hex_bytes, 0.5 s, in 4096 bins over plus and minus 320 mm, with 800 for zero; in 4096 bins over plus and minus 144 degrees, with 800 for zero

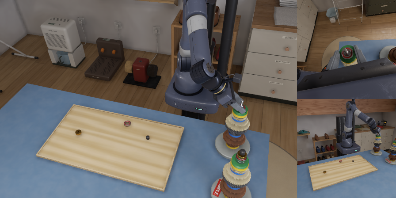R 308 765 766, 70 71 -7, -9 -1 -100, 43. Base. Camera 1017, -4 68 73, 100 6 0

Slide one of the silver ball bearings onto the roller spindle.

7B57FA6BD80080080093D800800800
